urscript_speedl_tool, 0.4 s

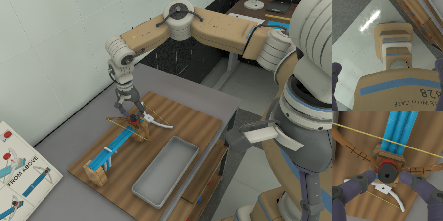R -170 685 660, 1 100 0, -95 1 33, 31, tips 0 -24 146, 0 23 147. L 138 331 175, 0 100 0, -27 0 96, 126, tips 0 75 146, 0 -74 147. Base. Camera 848, -4 71 70, 100 5 0

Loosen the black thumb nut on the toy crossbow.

speedl(in_tool([-0.002, 0.000, 0.019, -0.01, 0.00, -0.02]), a=5) # right
rq_move(240) # right
set_thumb([0.000, 0.023, -0.005]) # right
set_index([0.000, -0.031, -0.009]) # right
speedl(in_tool([-0.001, -0.001, 0.000, 0.00, 0.00, 0.00]), a=5) # left
rq_move(0) # left
set_thumb([0.000, 0.000, 0.000]) # left
set_index([0.000, 0.000, 0.000]) # left
set_base([0.000, 0.000, 0.000])
